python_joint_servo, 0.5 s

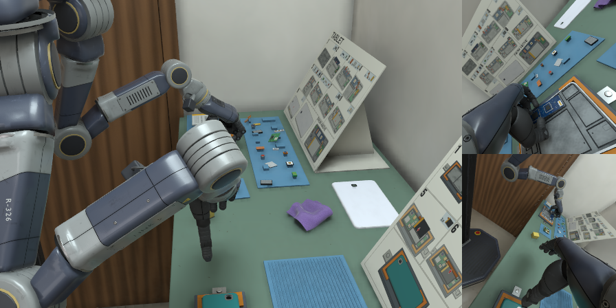R joints 82 34 -74 116 80 -105 -62, 318 -185 115, 0 9 -100, 3 100 9, 96, tips 15 -12 123, 21 106 124, 4 106 125, -13 107 122, -28 104 102. L joints -26 -14 50 119 17 -70 -21, 378 336 26, 2 14 -99, -100 -1 -2, 12, tips 17 -27 106, 17 -66 108, 6 -44 70, -10 -41 62, -21 -40 56. Torso joints 582. Base. Camera 324 -816 559, 5 90 -44, 100 -7 -3
right.servo_j([1.438, 0.585, -1.299, 2.017, 1.403, -1.826, -1.075])
right.gripper.move(0.096)
right.move_thumb(0.015, -0.012, 0.123)
right.move_index(0.021, 0.106, 0.124)
right.move_middle(0.004, 0.106, 0.125)
right.move_ring(-0.013, 0.107, 0.122)
right.move_little(-0.028, 0.104, 0.102)
left.servo_j([-0.452, -0.248, 0.866, 2.070, 0.294, -1.226, -0.368])
left.gripper.move(0.012)
left.move_thumb(0.017, -0.027, 0.106)
left.move_index(0.017, -0.066, 0.108)
left.move_middle(0.006, -0.044, 0.070)
left.move_ring(-0.010, -0.041, 0.062)
left.move_little(-0.021, -0.040, 0.056)
torso.move(0.582)
base.move(0.000, 0.000, 0.000)

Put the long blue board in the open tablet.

right.servo_j([1.440, 0.584, -1.300, 2.019, 1.402, -1.826, -1.075])
left.servo_j([-0.447, -0.259, 0.855, 2.055, 0.301, -1.202, -0.364])
left.gripper.move(0.010)
left.move_thumb(0.017, -0.028, 0.106)
left.move_index(0.017, -0.064, 0.107)
